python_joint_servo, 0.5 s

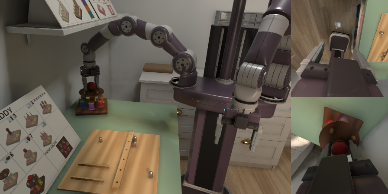R joints 89 48 18 60 0 54 -147, 71 -708 921, -1 0 -100, 85 -53 0, 59. L joints -21 16 22 101 0 41 21, 410 55 983, 0 0 -100, 0 -100 0, 94. Torso joints 710. Base. Camera 1037 -24 1377, -86 -31 -41, -36 93 4
right.servo_j([1.547, 0.831, 0.314, 1.045, -0.007, 0.949, -2.557])
right.gripper.move(0.059)
left.servo_j([-0.361, 0.286, 0.385, 1.758, 0.001, 0.714, 0.361])
left.gripper.move(0.094)
torso.move(0.710)
base.move(0.000, 0.000, 0.000)

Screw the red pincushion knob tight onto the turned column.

right.servo_j([1.546, 0.825, 0.317, 1.051, -0.012, 0.940, -2.492])
right.gripper.move(0.038)
